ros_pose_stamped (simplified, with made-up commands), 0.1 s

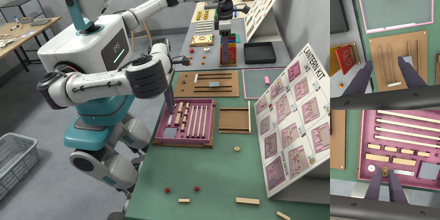R 304 18 47, 0 0 -100, 2 -100 0, 18. L 516 305 123, 0 0 -100, 2 -100 0, 67. Base. Camera 548 -725 647, -27 74 -62, 96 22 -16
right_pose: {position: {x: 0.3040, y: 0.0176, z: 0.0466}, orientation: {x: 1.000, y: 0.009, z: 0.000, w: 0.000}}
right_gripper: {position: 0.0181}
left_pose: {position: {x: 0.5164, y: 0.3054, z: 0.1230}, orientation: {x: 1.000, y: 0.008, z: 0.001, w: 0.000}}
left_gripper: {position: 0.0668}
base: {forward: 0.0000, left: 0.0000, turn_left: 0.000}

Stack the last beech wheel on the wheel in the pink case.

right_pose: {position: {x: 0.3040, y: 0.0175, z: 0.0396}, orientation: {x: 1.000, y: 0.008, z: 0.001, w: -0.001}}
right_gripper: {position: 0.0141}
left_pose: {position: {x: 0.5165, y: 0.3054, z: 0.1230}, orientation: {x: 1.000, y: 0.008, z: 0.001, w: 0.000}}
base: {forward: -0.0002, left: 0.0000, turn_left: 0.000}
